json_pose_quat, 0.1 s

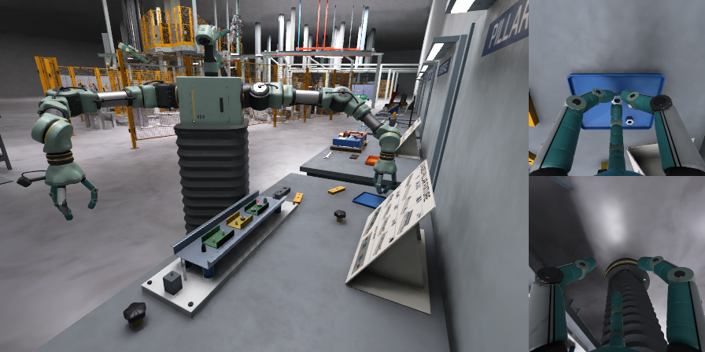R 542 -350 135, 0 0 -100, -96 -28 0, 69, tips 0 -42 147, 37 21 147, -37 21 146. L 190 773 49, 0 0 -100, 24 97 0, 12, tips 0 15 146, 12 -7 146, -11 -7 146. Base. Camera 1256 218 492, -94 2 -33, 2 100 1
{"right": {"position": [0.542, -0.350, 0.135], "rotation": [0.000, -0.801, 0.598, 0.002], "gripper": 0.069, "thumb": [0.000, -0.042, 0.147], "index": [0.037, 0.021, 0.147], "middle": [-0.037, 0.021, 0.146]}, "left": {"position": [0.190, 0.773, 0.049], "rotation": [0.002, 0.122, 0.993, 0.001], "gripper": 0.012, "thumb": [0.000, 0.015, 0.146], "index": [0.012, -0.007, 0.146], "middle": [-0.011, -0.007, 0.146]}, "base": [0.000, 0.000, 0.000]}

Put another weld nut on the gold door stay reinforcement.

{"right": {"position": [0.542, -0.350, 0.136], "rotation": [0.001, -0.802, 0.598, 0.003], "thumb": [0.000, -0.043, 0.146], "middle": [-0.037, 0.022, 0.146]}, "left": {"position": [0.209, 0.735, 0.105], "rotation": [0.002, 0.176, 0.984, 0.000], "gripper": 0.000, "thumb": [0.000, 0.006, 0.142], "index": [0.001, -0.001, 0.139], "middle": [-0.002, 0.001, 0.140]}}
